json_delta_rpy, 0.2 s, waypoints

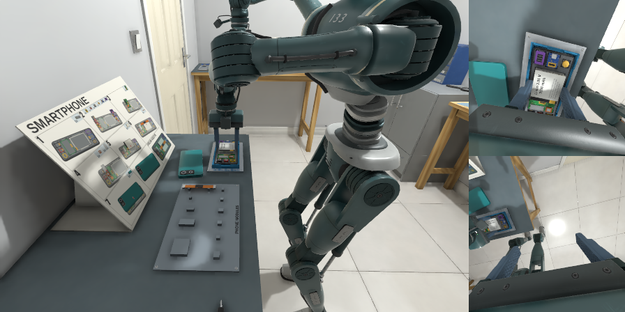R 360 -290 1131, 0 0 -100, 0 -100 0, 110. L 395 -26 895, -1 0 -100, -100 -1 1, 55. Base. Camera 347 716 1280, 3 -86 -50, -100 -3 0

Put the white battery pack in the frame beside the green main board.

{"right": {"position": {"x": 0.0, "y": 0.1, "z": 0.2}}, "left": {"position": {"x": 0.5, "y": 0.1, "z": -1.4}, "rotation": {"roll": -0.1, "pitch": -0.1, "yaw": 0.0}, "grip": 0.47}}
